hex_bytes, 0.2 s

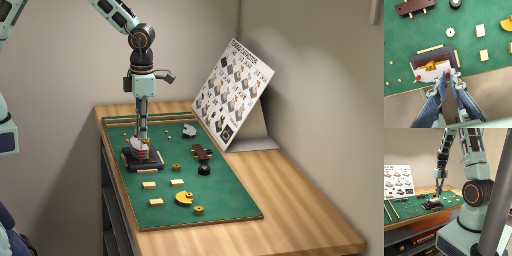R -122 724 1708, 0 100 0, 25 0 -97, 12. Base. Camera 851, 1 38 92, 100 -3 0

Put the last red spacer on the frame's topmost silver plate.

7FF7FD835800800800EFA800800800
